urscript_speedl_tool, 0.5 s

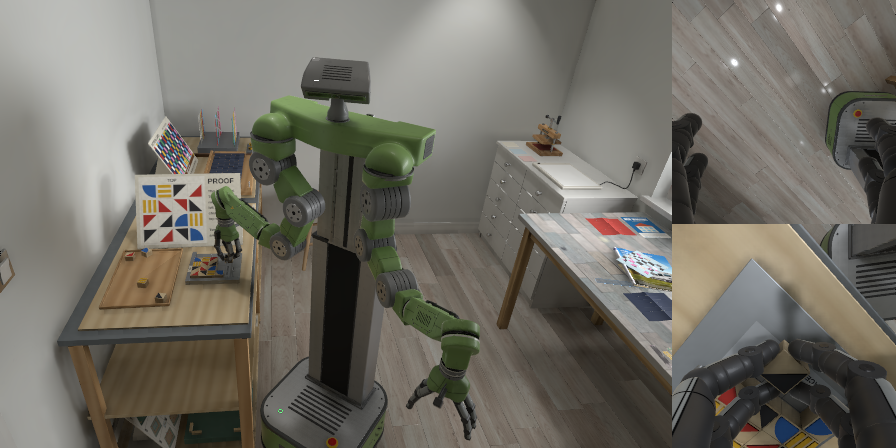R -362 1038 1496, 0 100 0, 79 0 -62, 6, tips 19 -11 146, 18 11 146, -18 10 146, -18 -10 146. L 306 953 745, 0 100 0, -84 0 54, 126, tips 18 74 147, 18 -74 147, -18 -74 147, -18 74 147. Base. Camera 1094, 3 50 86, 100 -5 0

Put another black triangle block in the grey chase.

speedl(in_tool([0.000, -0.001, 0.029, 0.00, 0.00, 0.00]), a=5) # right
rq_move(235) # right
set_thumb([0.002, -0.017, 0.006]) # right
set_index([-0.002, 0.021, 0.008]) # right
set_middle([-0.002, 0.017, 0.006]) # right
set_ring([-0.002, -0.021, 0.007]) # right
speedl(in_tool([0.000, 0.001, 0.000, 0.00, 0.00, 0.00]), a=5) # left
rq_move(0) # left
set_thumb([0.000, 0.000, 0.000]) # left
set_index([0.000, 0.000, 0.000]) # left
set_middle([0.000, 0.000, 0.000]) # left
set_ring([0.000, 0.000, 0.000]) # left
set_base([0.000, 0.000, 0.000])
